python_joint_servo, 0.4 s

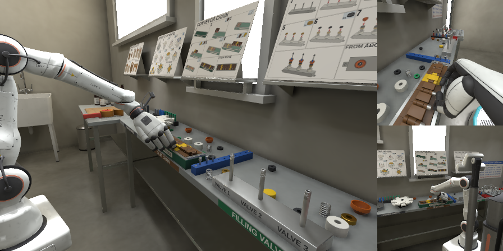R joints -5 3 115 -74 73 129, 609 -136 43, 52 -15 -84, -29 -96 0, 8, tips 23 46 154, 25 88 156, 8 62 105, -14 57 94, -30 55 84. Torso joints 267. Base. Camera 22 -755 364, 73 64 -25, 66 -75 1
arm.servo_j([-0.081, 0.050, 2.001, -1.299, 1.270, 2.257])
arm.gripper.move(0.008)
arm.move_thumb(0.023, 0.046, 0.154)
arm.move_index(0.025, 0.088, 0.156)
arm.move_middle(0.008, 0.062, 0.105)
arm.move_ring(-0.014, 0.057, 0.094)
arm.move_little(-0.030, 0.055, 0.084)
torso.move(0.267)
base.move(0.000, 0.000, 0.000)

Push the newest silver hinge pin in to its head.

arm.servo_j([-0.032, -0.055, 2.047, -1.224, 1.206, 2.039])
arm.gripper.move(0.009)
arm.move_thumb(0.025, 0.044, 0.155)
arm.move_middle(0.009, 0.062, 0.105)
arm.move_little(-0.030, 0.056, 0.084)
